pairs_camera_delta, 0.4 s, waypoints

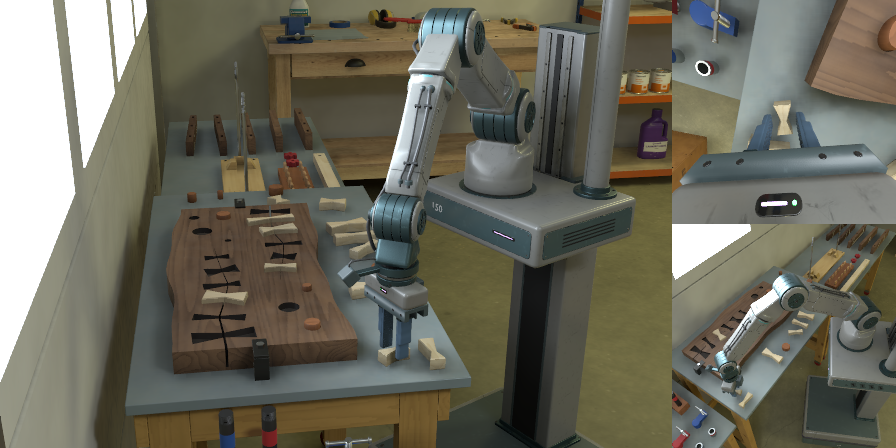R 95 198 1404, -1 93 37, -54 -32 78, 34. Base. Camera 723, 0 -93 -36

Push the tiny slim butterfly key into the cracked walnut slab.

position x=+1 y=+2 z=+0 rotation rx=+0.0 ry=-0.5 rz=-0.2 grip=-34 | base forward=+0 left=+0 turn_left=+0.0
